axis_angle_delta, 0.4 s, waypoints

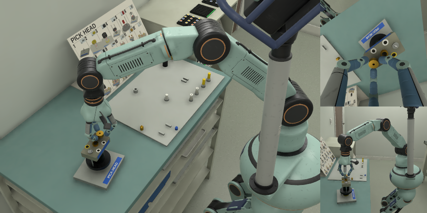R 383 472 163, 0 1 -100, 72 69 0, 28, tips 0 -22 147, 19 11 147, -19 11 146. Base. Camera -285 889 1041, 49 -52 -70, -72 -69 1

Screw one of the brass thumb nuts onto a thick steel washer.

position: 0.0 0.0 -0.1; rotation: 0.00 -0.01 1.00 49.1; gripper: 2.8; index: 0.0 0.0 0.0; middle: 0.0 0.0 0.0
base: 0.0 0.0 0.0
